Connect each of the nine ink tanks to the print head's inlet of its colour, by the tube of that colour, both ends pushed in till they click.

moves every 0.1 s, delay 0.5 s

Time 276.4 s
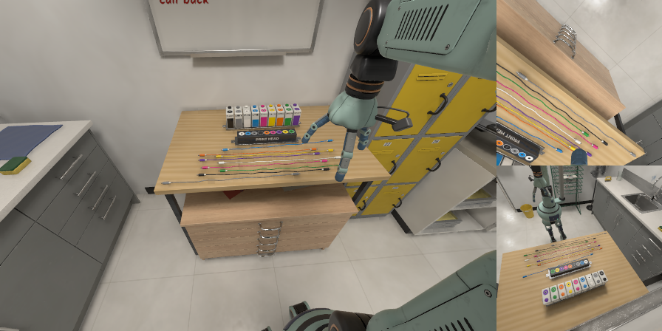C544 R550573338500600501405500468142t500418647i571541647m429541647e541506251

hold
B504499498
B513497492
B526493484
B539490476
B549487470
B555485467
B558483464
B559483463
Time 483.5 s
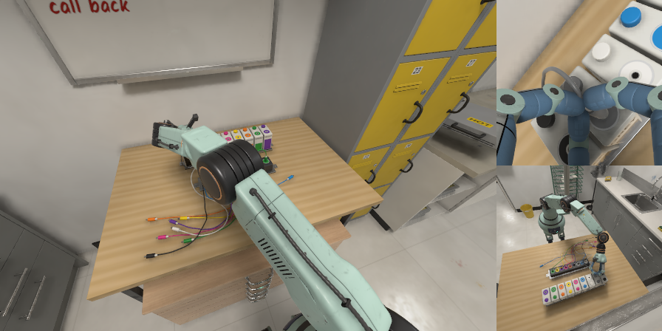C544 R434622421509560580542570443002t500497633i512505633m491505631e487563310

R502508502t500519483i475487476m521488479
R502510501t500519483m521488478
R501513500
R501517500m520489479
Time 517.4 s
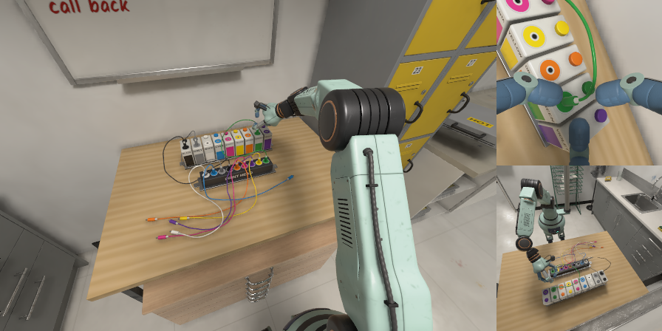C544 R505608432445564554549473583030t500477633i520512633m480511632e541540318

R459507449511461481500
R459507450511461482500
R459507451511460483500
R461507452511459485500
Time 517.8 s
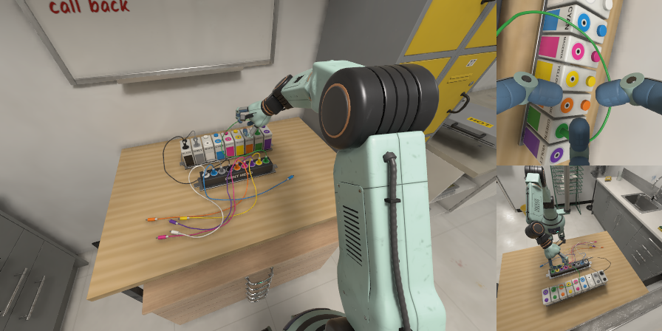C544 R489602410445574539491448585030t500477633i520512633m480511632e535528305

R462507453511459486500
R461509453511458487500
R462512454510458488500
R463516455509458489500
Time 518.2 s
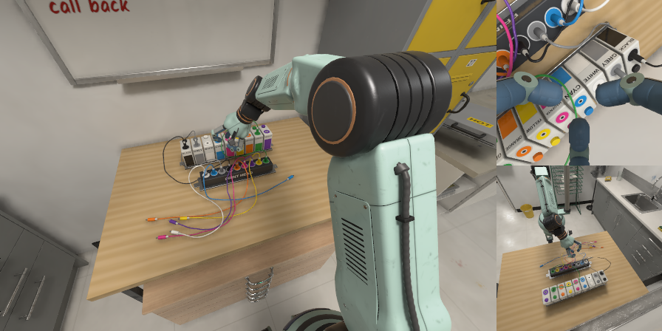C544 R471605387450584522433446552030t500477633i520512633m480511632e529523297

R464521457508458489500
R466527459508458489500
R467530460507458489500
R468533461506457489500
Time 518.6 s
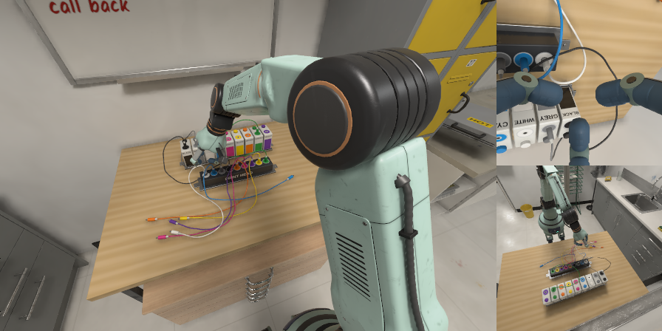C544 R454609366459591509409460491030t500477633i520512633m480511632e522521291

R469535463506458489500
R470535465506460490500
R472533466505462491500
R478528472503470493500
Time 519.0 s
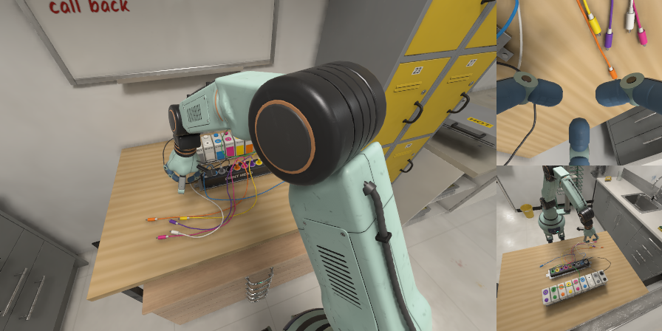C544 R439620347474597499429480432030t500477633i520512633m480511632e512524289

R483522479502478495500
R489514487502487497500
R494509492501494499500
R498504497500498500500
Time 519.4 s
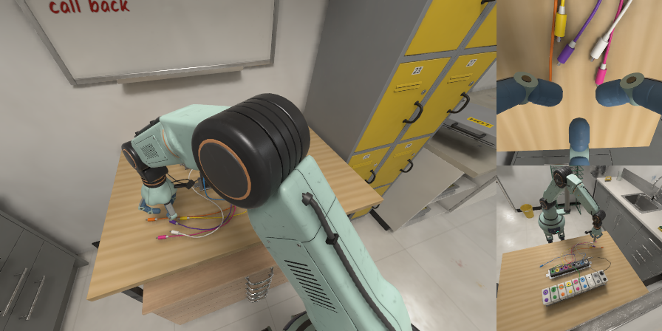C544 R426635330492600498482496402030t500477633i520512633m480511632e497532289

hold
hold
R503506499t500499500i502501500m498501500
R507515498
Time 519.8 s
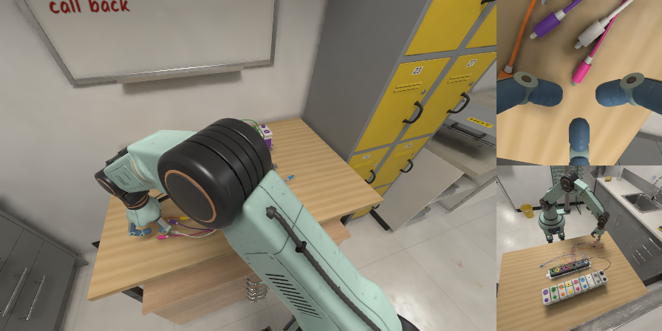C544 R419643322500600500512500401030t500477633i520512633m480511632e487538286

R509523498
R509527498
R507523499
R503517500
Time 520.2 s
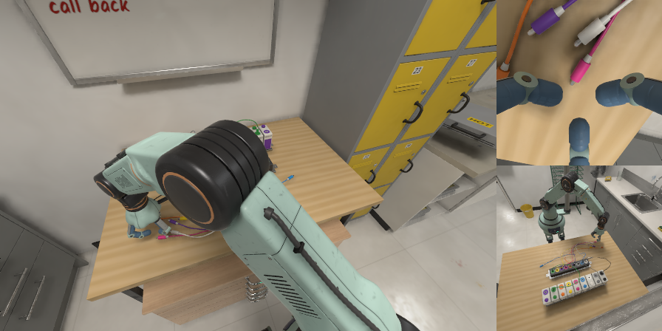C544 R419644322500600500513500401030t500477633i520512633m480511632e486539286

R501512500
R500509500
R501505500
R503502500
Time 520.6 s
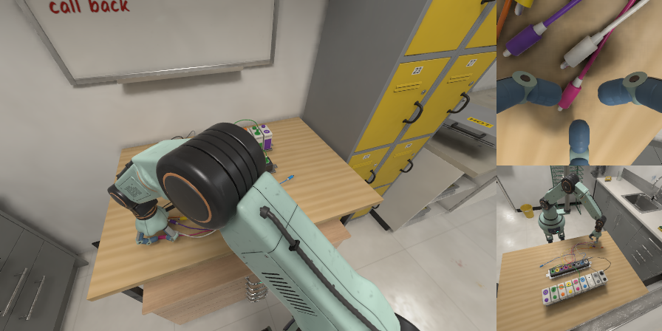C544 R423655321500600500513500401033t500476633i522513633m479512632e485541287

R504500501
R504500501t500506500i495497499m505497500
Rt500512500i489494499m510494500
Ri489494500m510494500
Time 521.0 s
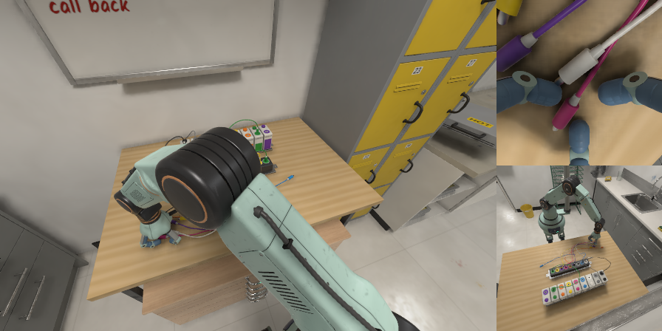C544 R423659321500600500512500401033t500476632i522513633m478512632e484543289

R500501500t500500499i498499499m501499499
R500502500t500501498i497498497m504498497
Rt500505497i494496495m507496495
hold
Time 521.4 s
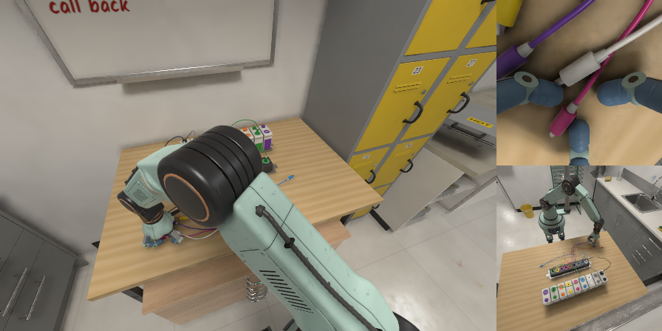C544 R425660321500600500512500401028t500479633i520511633m481511632e484542289

hold
Ri497498499
Rt500504498m504496498
hold
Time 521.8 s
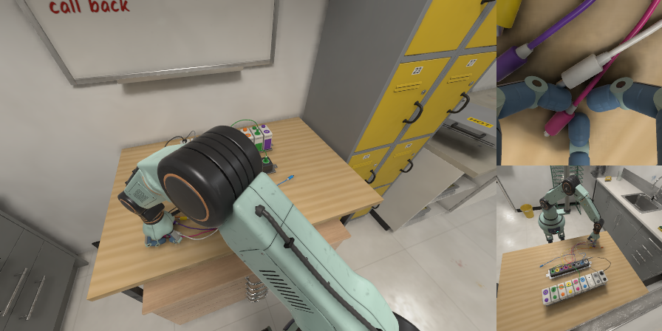C544 R425660321500600500512500401014t500485631i512507631m487508631e484543289

R500500499t500505498i497498499
R500497498
R501494496m503496498
R503495491i499498500m501497500
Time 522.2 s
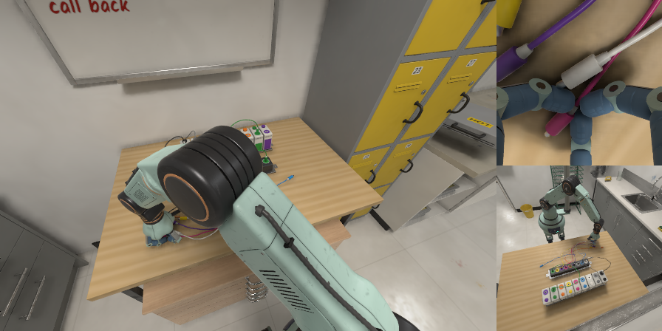C544 R425660321500600500512500401007t500487631i508505629m491507630e484543289

R505497487t500502499i501499501m499498501
R505499486
R505501485t500503499i500499500m500498500
R504503487
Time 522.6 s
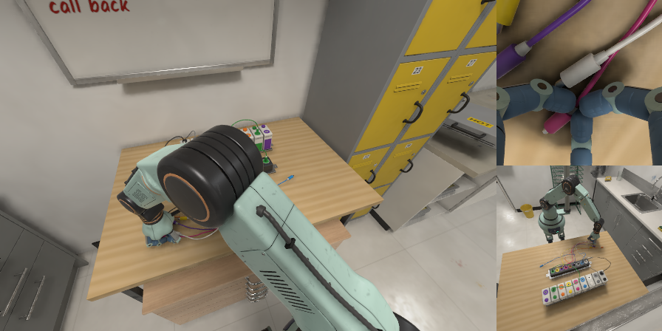C544 R425659320500600500512500401004t500488632i507505630m493506630e484542289

R503504491
R502503495t500500499i503500501m497499501
Rt500495499i508503501m493502501
Rt500491500i511505502m489504502
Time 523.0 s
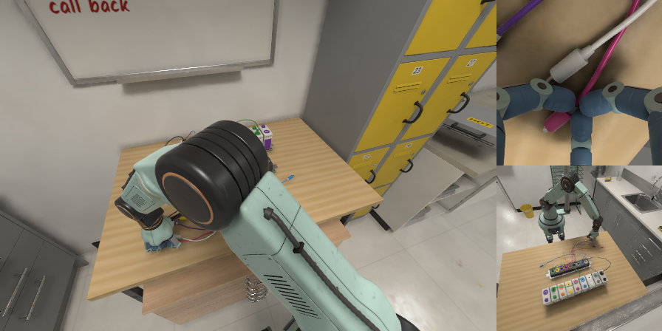C544 R427658315500600500512500401005t500488632i507505631m493506631e486539286

Rt500492500i510505501m490504501
Rt500494501i506503501m494503501
Rt500498500
Rt500499500
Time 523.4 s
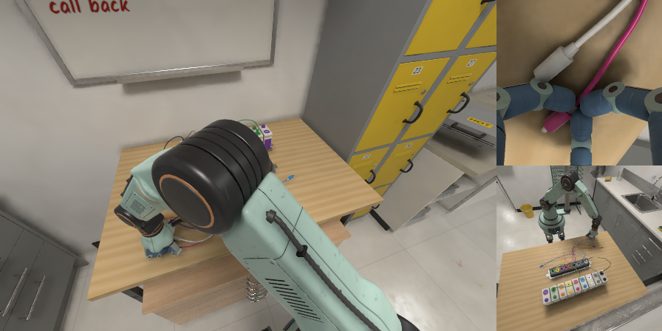C544 R428659311500600500513500401006t500487633i508506631m492506631e486538284

R500500500500501500500
R500501500500504500500
R500501499500506500500
R500502499500508500500
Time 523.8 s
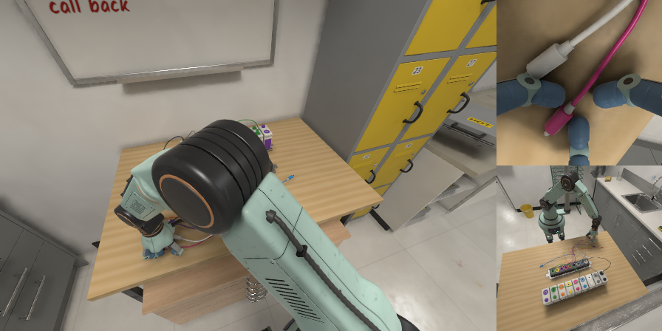C544 R428659311500600500512500401027t500478633i518511632m482510633e486538284

R500502499500508500500t500506500i495497500m504498500
R500502499500506500500t500510500i491495500
R500501500500504500500t500505500i496498500m504498500
R500501500t500503500i496498500m504498500
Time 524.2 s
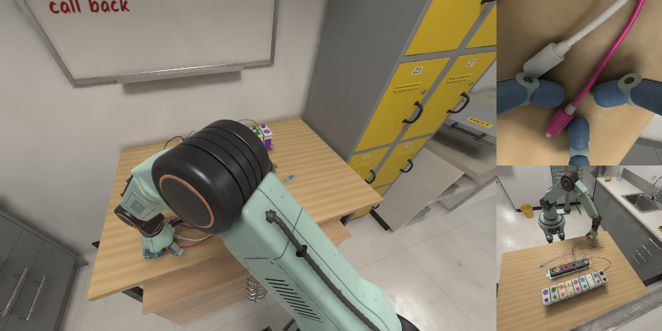C544 R428660311500600500509500400028t500478632i519511632m481511633e486538284

R500501500500501500500t500503500i497499500m504497500
Rt500498500i496498500m502499500
Ri496498500m499500500
Ri496497500
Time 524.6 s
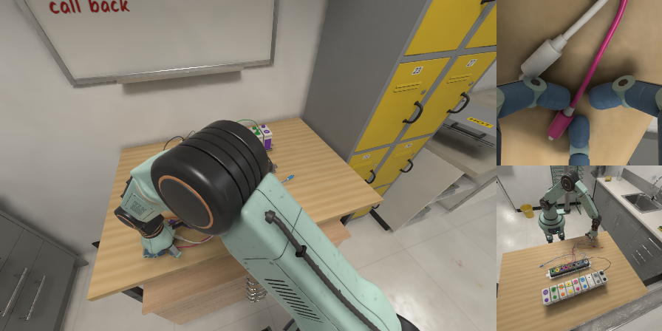C544 R428660311500600500498500400017t500485632i513508633m484509632e486538284

Ri496497500
Ri496498500
Ri496498500
Ri496498501
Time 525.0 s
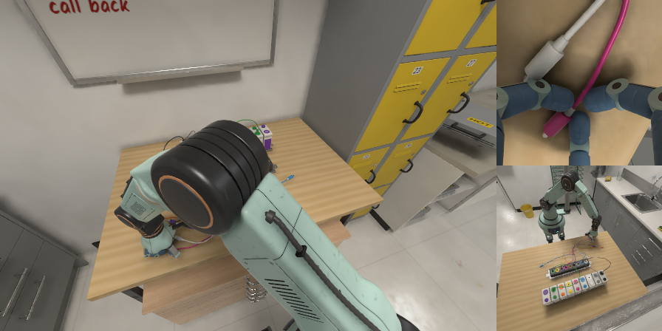C544 R428660311500600500497500400012t500485632i510506632m487508632e486538284

Ri496498501
Ri498499500
Rt500503499i498499498m503498499
Rt500505498i496497496m506497497
